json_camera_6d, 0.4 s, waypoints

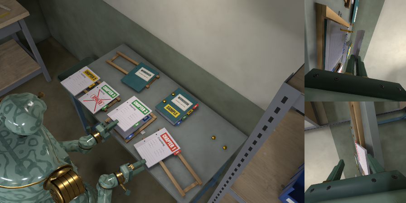R -50 329 1354, 84 -33 44, -13 66 74, 68. L -201 119 1470, 72 -52 46, 4 -63 -78, 7. Base. Camera 1353, 1 -59 -81
{"right": {"position": [-0.050, 0.329, 1.354], "rotation": [0.532, 0.677, -0.509, -0.131, 0.660, 0.740], "gripper": 0.068}, "left": {"position": [-0.201, 0.119, 1.470], "rotation": [-0.695, -0.576, 0.430, 0.041, -0.629, -0.777], "gripper": 0.007}, "base": [0.000, 0.000, 0.000]}

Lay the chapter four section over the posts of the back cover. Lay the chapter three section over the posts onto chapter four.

{"right": {"position": [-0.050, 0.329, 1.354], "rotation": [0.532, 0.677, -0.509, -0.131, 0.660, 0.740], "gripper": 0.068}, "left": {"position": [-0.203, 0.126, 1.479], "rotation": [-0.695, -0.580, 0.425, 0.050, -0.629, -0.776], "gripper": 0.000}, "base": [0.000, 0.000, 0.000]}
